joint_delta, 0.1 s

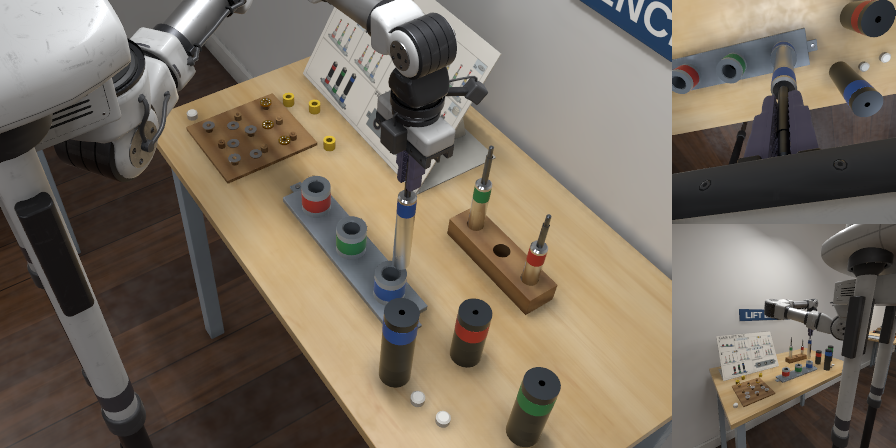R joints -34 100 78 122 75 95 90, 589 -191 282, 0 0 -100, 0 -100 0, 11. Torso joints 663. Base. Camera 67 -784 1074, 37 55 -75, 83 -55 0

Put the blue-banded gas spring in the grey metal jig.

R491500494527492498481489 B500500500
